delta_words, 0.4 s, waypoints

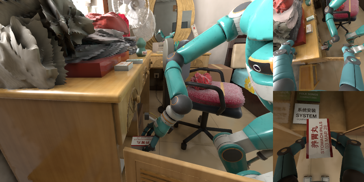R 23 413 441, -56 82 12, 11 -7 99, 58, tips 0 -37 145, 12 38 147, -12 37 147. L 3 -101 250, 5 65 76, 90 30 -32, 126, tips 0 75 145, 12 -74 147, -12 -74 147. Camera 904, -1 37 93, 100 4 0

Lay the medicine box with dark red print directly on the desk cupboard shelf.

R left 76 down 84 away 81 tipaway 1 cw 6 tipleft 2 close 15t500510498i500492499m500493499 L right 0
